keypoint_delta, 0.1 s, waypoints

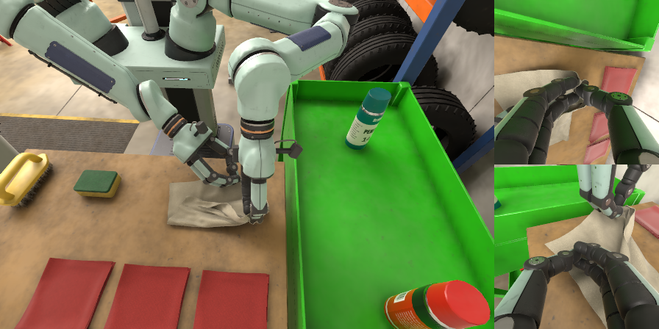R -48 516 347, 71 57 -41, -49 0 -87, 0, tips 0 -3 174, 15 4 177, -15 4 176. L 9 472 234, -2 92 -39, 11 -38 -92, 0, tips 0 10 176, 15 -7 178, -15 -6 178. Camera 1345, -2 80 60, 100 2 0

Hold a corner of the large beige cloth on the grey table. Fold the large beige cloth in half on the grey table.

R500504502500501501500501501t500522487i500482490m500480490 L496505479507503507505502507t500472484i500521489m500522488
